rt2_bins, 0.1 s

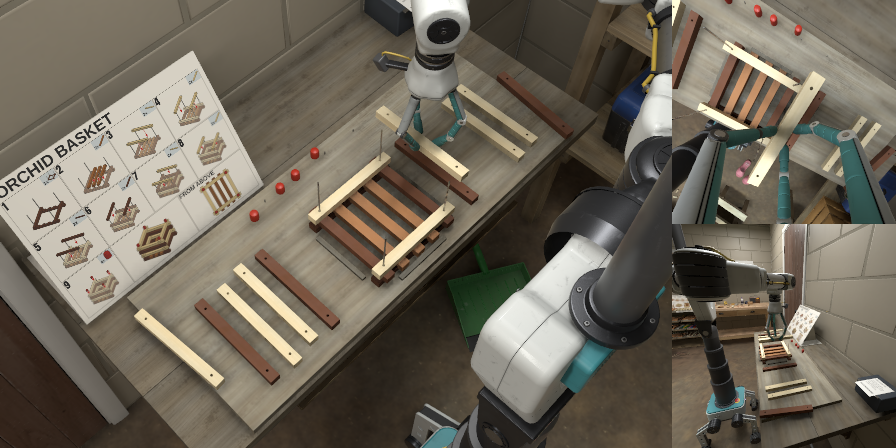R 419 -256 185, 0 0 -100, 0 -100 0, 26, tips 0 -17 199, 18 10 199, -17 10 200. Base. Camera -75 430 1264, 38 -36 -85, -70 -71 -1

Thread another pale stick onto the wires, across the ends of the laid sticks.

0 128 130 127 127 128 128 239 128 128 128 128 128 128 128 128 128 128 128 128
